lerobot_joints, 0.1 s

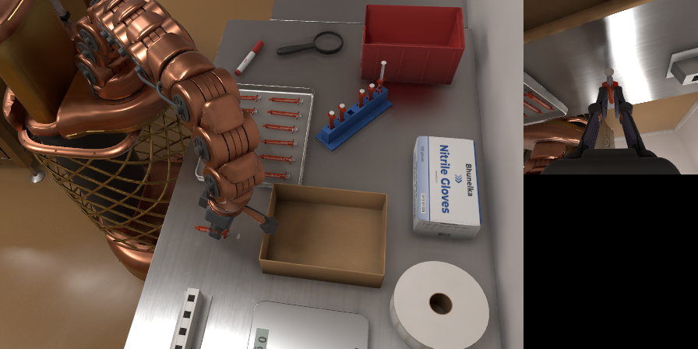R joints 28 18 10 9 -23 33 -32, 445 -446 67, -29 0 -96, -21 -98 6, 9. Torso joints 576. Camera 691 -856 932, -17 53 -83, 98 17 -9
{"j1.pos": 27.5, "j2.pos": 18.1, "j3.pos": 10.2, "j4.pos": 9.3, "j5.pos": -23.4, "j6.pos": 33.1, "j7.pos": -31.7, "grip.pos": 10, "t1.pos": 576.1}

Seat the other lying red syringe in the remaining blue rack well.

{"j1.pos": 26.3, "j2.pos": 14.8, "j3.pos": 10.9, "j4.pos": 12.9, "j5.pos": -23.5, "j6.pos": 29.6, "j7.pos": -24.1, "grip.pos": 7, "t1.pos": 576.1}
